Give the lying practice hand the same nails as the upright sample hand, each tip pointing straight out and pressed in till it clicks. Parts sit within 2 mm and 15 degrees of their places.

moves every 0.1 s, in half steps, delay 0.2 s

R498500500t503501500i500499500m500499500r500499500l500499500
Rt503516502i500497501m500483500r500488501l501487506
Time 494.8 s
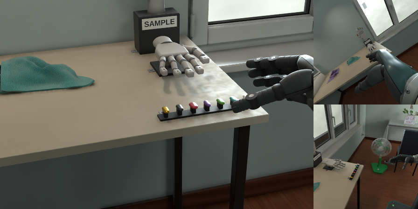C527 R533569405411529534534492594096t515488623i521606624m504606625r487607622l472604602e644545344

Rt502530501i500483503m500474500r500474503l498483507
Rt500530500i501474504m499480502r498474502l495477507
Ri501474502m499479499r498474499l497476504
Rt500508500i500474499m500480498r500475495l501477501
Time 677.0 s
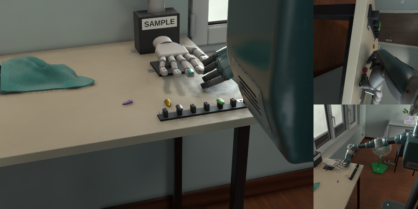C527 R531629541431561540450499414019t517523606i517572608m506543574r490541567l478539560e599571472

Rt501497502
R502500496500500498500
Rt501501501i501497500
Rt501504501i501495500
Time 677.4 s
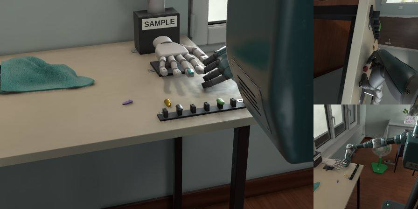C527 R531629541430561537453499412019t517523606i517572608m506543574r490540567l478539560e592570473

R502502496500498500500i501495500
Rt501504500i500495500
Ri500495500
R500502494500500498500t501502500i500495500
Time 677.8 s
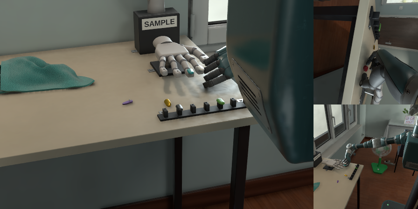C527 R532629542430561537453500412015t516525607i517568608m506543574r490540566l478539560e590569473

Rt501502500i501495500
Rt501503500i501495500
Rt501504500i501495500
Rt501504500i501495500
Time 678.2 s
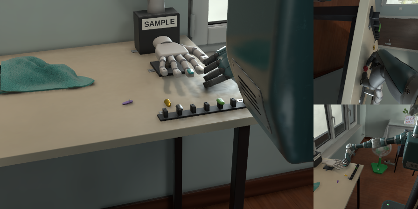C527 R531629542430561536454499411011t517528606i518564608m506543574r490540566l478539560e589568473

R502502496i500495500
Rt500503500i500495500
Rt500503500i500495500
Rt500503500i500495500
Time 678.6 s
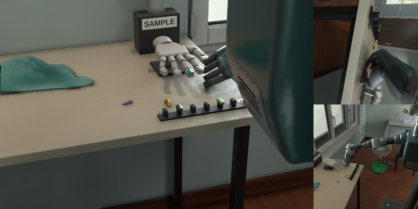C527 R531628541430561536454499411004t517532606i518559608m506543574r490540566l478539560e588568473

Rt501503500i501495500
Rt500499500i500498499
Rt501501499i501497498m500500499r500500498l501500499
R500504494498500498500t500501499i500498499r500500499l500500499
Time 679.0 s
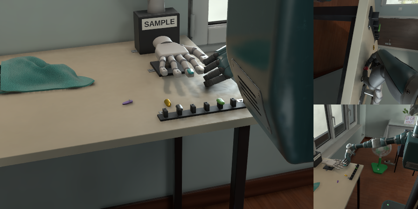C527 R531628541430561536454499411000t517535607i518557609m506543574r490540566l478539560e589568473

R500502492496500496500t500500501i500500501m500500501r500500501l500500501
R500502492496500496500t500499501i500501501m500500501r500500501l500500501
Rt500498500i500503500
Rt500497500i499504500
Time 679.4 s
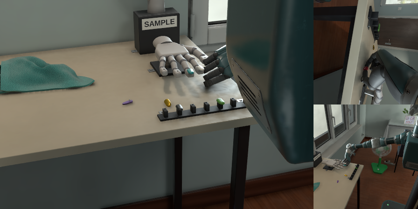C527 R531628541430562535454498411001t517534606i518556608m506543574r490540566l478539559e587567474

Rt500496501i499505500
Rt500491501i498511501
Rt500490501i498512500
Rt501491501i499510500
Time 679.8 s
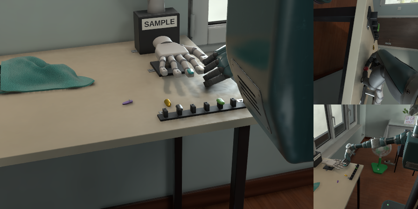C527 R531629541430563535454498411004t517532606i518559608m506543575r490540566l479539560e585567474

Rt502494500
Ri500498500
Ri500496500
Rt502499500
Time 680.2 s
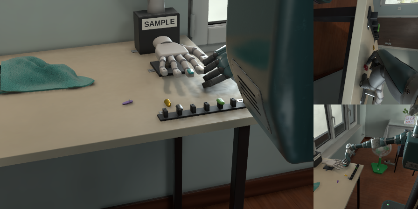C527 R531629541431563535454498411020t516523606i517571608m506543575r490540566l479539560e585567474

Rt502500500i500498500
Rt501502501
R502498494t501504501
Rt501504501
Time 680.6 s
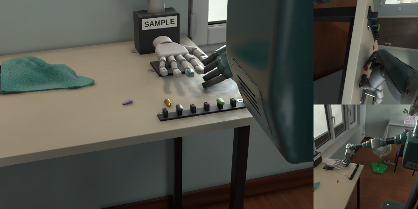C527 R531629541431563535454498411019t516522606i517568608m506543575r490540566l479539560e585567474

Rt501501500i501498499
Rt501503499i501496498m500500498r500500498l500500498
Rt501503499i501496498m500500497r500500497l501500497
Ri500497499m500500497r500500497
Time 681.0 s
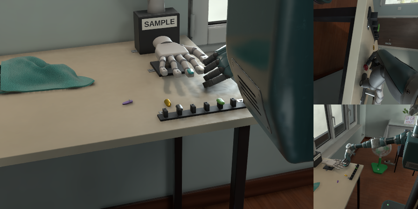C527 R531629541431563535454498411015t516525606i517567608m506543575r490540566l479539560e585567474

Rt501502500m500500497r500500497l501501497
Rt501500501i499503502m500500502r500500502l500500502
Rm500500502r500500502l500500502e510506499
R498496496504502504500
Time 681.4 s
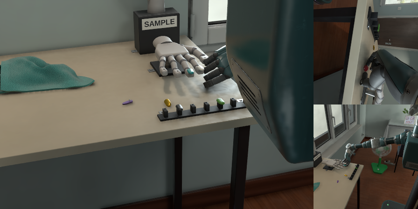C527 R531629541431563534454498411010t516528605i518563606m506543571r490540563l479539557e585567474

R500494494506504506500t502499501m500501502r500500501l500500501
R502490496504504504500i500501500l500500501
R502490498t500500501m500500501
R498494500t499500500
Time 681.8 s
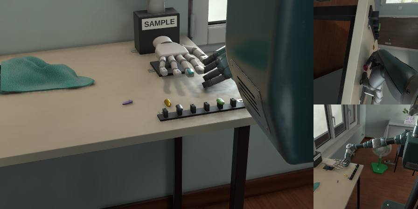C527 R531628541430561537453499412012t517527606i517566608m506543573r490540565l479539559e594570473

R498500498
R498502496
R500502494
hold
